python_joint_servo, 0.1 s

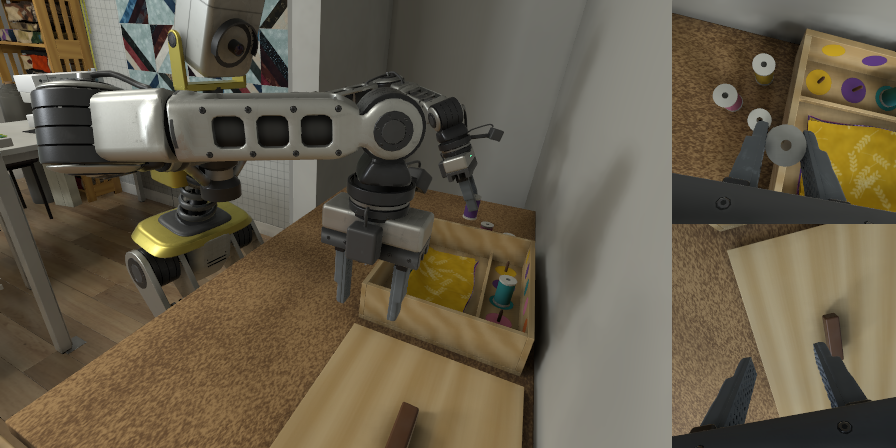R joints 110 27 -103 67 -72 93 -61, 546 -172 967, 0 0 -100, 98 17 0, 55. L joints 117 62 -115 105 80 -69 54, 521 326 931, 46 8 -89, 17 -99 0, 30. Torso joints 313. Base. Camera 714 -485 1241, -52 73 -44, 80 60 5
right.servo_j([1.913, 0.465, -1.801, 1.172, -1.261, 1.624, -1.066])
right.gripper.move(0.055)
left.servo_j([2.041, 1.087, -1.999, 1.829, 1.389, -1.209, 0.944])
left.gripper.move(0.030)
torso.move(0.313)
base.move(0.000, 0.000, 0.000)

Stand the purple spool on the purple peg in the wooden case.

left.servo_j([2.000, 0.976, -1.977, 1.732, 1.404, -1.191, 0.962])
left.gripper.move(0.025)
